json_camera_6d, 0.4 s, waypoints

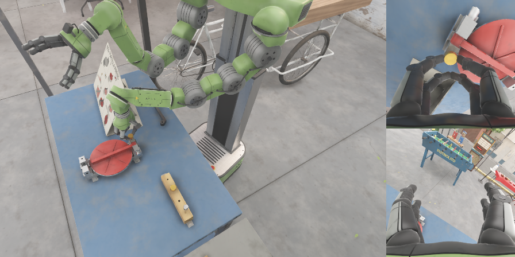R -447 -192 698, -70 70 -13, -70 -71 -6, 126, tips 18 -74 147, 18 74 147, -18 74 147, -18 -74 147. L -310 25 1067, -11 58 81, -52 66 -54, 18, tips 19 17 146, 18 -18 146, -18 -5 142, -18 5 142. Base. Camera 1768, 4 -61 -79
{"right": {"position": [-0.447, -0.192, 0.698], "rotation": [0.138, -0.049, -0.989, -0.703, -0.709, -0.063], "gripper": 0.126, "thumb": [0.018, -0.074, 0.147], "index": [0.018, 0.074, 0.147], "middle": [-0.018, 0.074, 0.147], "ring": [-0.018, -0.074, 0.147]}, "left": {"position": [-0.310, 0.025, 1.067], "rotation": [0.845, 0.481, -0.232, -0.523, 0.658, -0.542], "gripper": 0.018, "thumb": [0.019, 0.017, 0.146], "index": [0.018, -0.018, 0.146], "middle": [-0.018, -0.005, 0.142], "ring": [-0.018, 0.005, 0.142]}, "base": [0.000, 0.000, 0.000]}

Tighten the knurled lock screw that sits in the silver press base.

{"right": {"position": [-0.446, -0.192, 0.698], "rotation": [0.139, -0.048, -0.989, -0.702, -0.709, -0.064], "gripper": 0.126, "thumb": [0.018, -0.074, 0.147], "index": [0.018, 0.074, 0.147], "middle": [-0.018, 0.074, 0.147], "ring": [-0.018, -0.074, 0.147]}, "left": {"position": [-0.295, 0.017, 1.073], "rotation": [0.052, 0.830, -0.555, -0.997, 0.016, -0.071], "gripper": 0.004, "thumb": [0.019, -0.010, 0.132], "index": [0.019, 0.022, 0.123], "middle": [-0.018, 0.020, 0.126], "ring": [-0.018, -0.020, 0.126]}, "base": [0.000, 0.000, 0.000]}
